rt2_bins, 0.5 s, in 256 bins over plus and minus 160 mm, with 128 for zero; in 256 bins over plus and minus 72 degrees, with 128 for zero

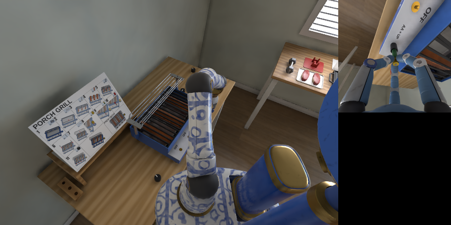R -45 -535 158, 7 -20 -98, 84 -51 16, 9, tips 0 -10 146, 11 7 146, -12 7 146. Base. Camera 193 227 1020, -1 -63 -77, -100 -2 3

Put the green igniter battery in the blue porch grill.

0 128 128 106 128 128 128 255 128 128 128 128 128 128 128 128 128 128 128 128
